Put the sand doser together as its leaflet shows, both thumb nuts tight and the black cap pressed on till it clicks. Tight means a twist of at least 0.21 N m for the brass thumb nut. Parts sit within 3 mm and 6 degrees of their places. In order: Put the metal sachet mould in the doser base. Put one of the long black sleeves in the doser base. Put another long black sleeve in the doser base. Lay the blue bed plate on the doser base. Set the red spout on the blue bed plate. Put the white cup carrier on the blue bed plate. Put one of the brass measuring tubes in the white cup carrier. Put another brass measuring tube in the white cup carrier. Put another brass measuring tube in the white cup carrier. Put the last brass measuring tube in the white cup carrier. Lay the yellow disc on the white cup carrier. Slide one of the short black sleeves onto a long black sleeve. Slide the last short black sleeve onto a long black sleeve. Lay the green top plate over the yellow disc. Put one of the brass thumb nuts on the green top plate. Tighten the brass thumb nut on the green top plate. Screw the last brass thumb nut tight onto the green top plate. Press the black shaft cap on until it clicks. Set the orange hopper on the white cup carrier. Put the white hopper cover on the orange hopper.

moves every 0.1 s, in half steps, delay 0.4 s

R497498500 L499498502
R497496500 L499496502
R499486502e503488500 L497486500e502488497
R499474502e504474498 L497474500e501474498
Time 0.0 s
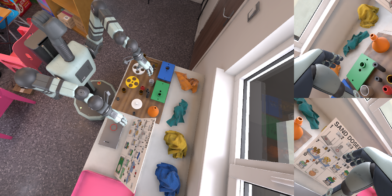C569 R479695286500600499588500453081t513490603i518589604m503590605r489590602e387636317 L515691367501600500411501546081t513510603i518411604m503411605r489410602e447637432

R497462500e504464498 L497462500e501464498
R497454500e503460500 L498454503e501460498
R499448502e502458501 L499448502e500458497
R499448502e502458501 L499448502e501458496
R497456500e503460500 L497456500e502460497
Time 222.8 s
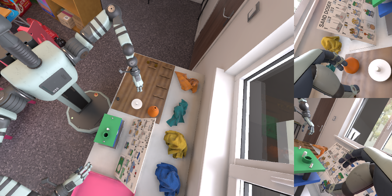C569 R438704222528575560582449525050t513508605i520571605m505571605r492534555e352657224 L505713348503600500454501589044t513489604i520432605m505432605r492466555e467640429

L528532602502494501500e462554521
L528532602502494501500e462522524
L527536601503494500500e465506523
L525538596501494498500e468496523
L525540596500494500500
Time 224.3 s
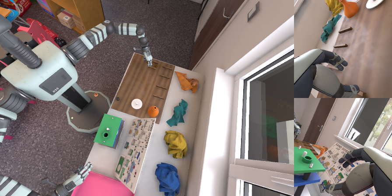C569 R438704222528575560582449525050t513508605i520571605m505571605r492534555e352658224 L526741420500600499442501582044t513489604i520433605m505432605r492466555e452680445

L498528509
L496512502
hold
hold
hold
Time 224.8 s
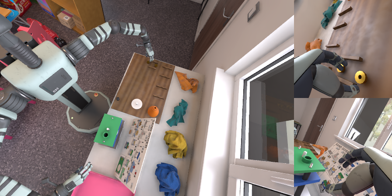C569 R438704222528575560583449525050t513508605i520571605m505571605r492534555e352657224 L532753438501600499440501580044t513489604i520433605m505432605r492466555e461674440

hold
hold
L495498496
hold
L494498498
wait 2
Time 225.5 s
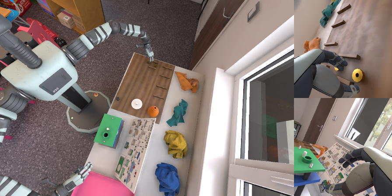C569 R438704222528575560582449525050t513508605i520571605m505571605r492534555e352657224 L531755438501600499439501580044t513489604i520433605m505432605r492466555e461674440

hold
hold
Le500490503
L498496499
Le500486503
L498498499500500500500
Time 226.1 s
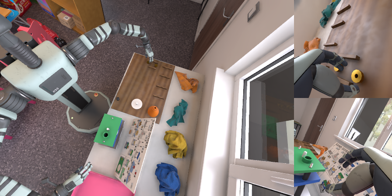C569 R438704222528575560582449525050t513508605i520571605m505571605r492534555e352657224 L531755438501600499439501579044t513489604i520433605m505432605r492466555e460674440

hold
hold
Le502490501
hold
hold
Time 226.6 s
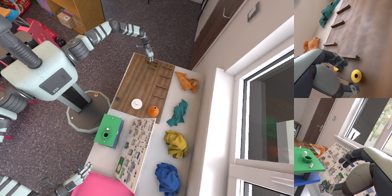C569 R438704222528575560582449525050t513508605i520571605m505571605r492534555e352658224 L531755438500600499439501579044t513489604i520433605m505432605r492466555e460672441

L500496497e503494500
L498498499e503492500
Le503492500
hold
hold
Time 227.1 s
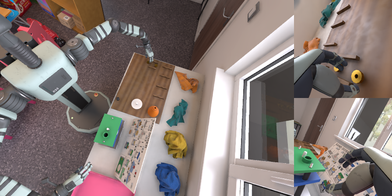C569 R438704222528575560582449525050t513508605i520571605m505571605r492534555e352657224 L531755438500600499439501579044t513489604i520433605m505432605r492466555e460671441

L498498499
Le504496498
hold
hold
L497502500e504500498
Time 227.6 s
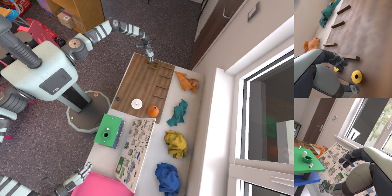C569 R438704222528575560582449525050t513508605i520571605m505571605r492534555e352657224 L531755438500600499439501579044t513489604i520433605m505432605r492466555e461669441

L498514496e512506491
L500526493500502500500e516514485
L502528494e519520482
L500526497e517522480
L498524499e513524482
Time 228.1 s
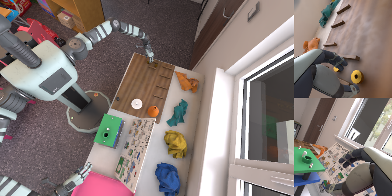C569 R438704222528575560582449525050t513508605i520571605m505571605r492534555e353657224 L531755438500600499439501579044t513489604i520433605m505432605r492466555e461669440

L497522500e508526486
L497512500e500518493
Le497504500
hold
hold
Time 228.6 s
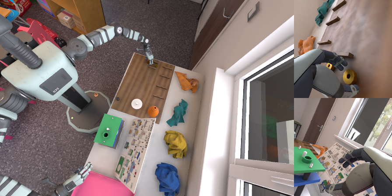C569 R438704222528575560582449525050t513508605i520571605m505571605r492534555e352658224 L532763437500600500440500580044t513489604i520433605m505432605r492466555e465674436

L498496503
L498494503
L498496503498500499500
hold
hold
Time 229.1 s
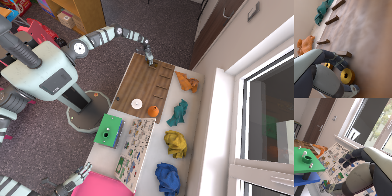C569 R438704222528575560582449525050t513508605i520571605m505571605r492534555e352658224 L532764437500600499440501580044t513489604i520432605m505432605r492466555e465676436

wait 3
Lt500497500i500503500m500503500
Lt500495500i500505500m500505500
Li500505500
Lt500496500i500505500m500504500
Lt500496500i500505500m500504500
Lt500496500i500505500m500504500
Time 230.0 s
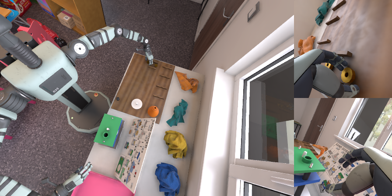C569 R438704222528575560582449525050t513508605i520571605m505571605r492534555e352658224 L532764437501600499440501580043t513489604i520433605m505433605r492466555e465676436

Lt500496500i500505500m500504500
Lt500496500i500505500m500504500
Lt500496500i500503500m500504500
Lt500499500i500501500m501500500
Lt500492498i499504499m500503499r500500499
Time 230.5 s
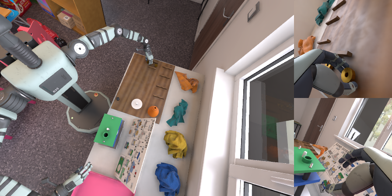C569 R438704222528575560582449525050t513508605i520571605m505571605r492534555e352658224 L532764437501600499440501580029t513482604i520441605m505440605r492466555e465676436

Lt501483495i499508497m500506497r500500497
Lt502478493i499511496m499510496
Lt502480494
L500484500t502480494i498512497m500510497r500500498
L500462500i498511497r500500498
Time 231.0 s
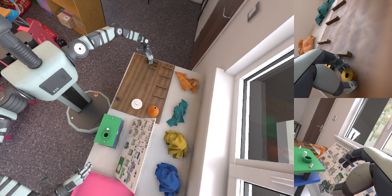C569 R438704222528575560582449525050t513508605i520571605m505571605r492534555e352658224 L532764437501600499440501580025t513481605i520443606m505442605r492466555e465676436

L489450484r500500498
L474450455
L465456431r500500498e459450531
L460462417
L458470410
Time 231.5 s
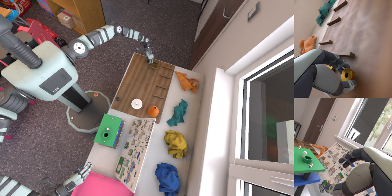C569 R438704222528575560583449525050t513508605i520571605m505571605r492534555e352658224 L532760437501600499440502580022t513479604i520445605m505444605r492466551e464672437

L456472409r500499498
L454472408
L456472409
L456470409
L456470409t503479494r500499499e497492500
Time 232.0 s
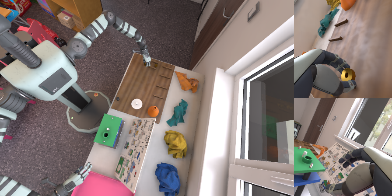C569 R438704222528575560582449525050t513508605i520571605m505571605r492534555e353657224 L523749419501600499440501580022t513479604i520445605m505444605r492466549e453660446

L456470409e506494495
L456472409
L456470409
L456468412
L458468410
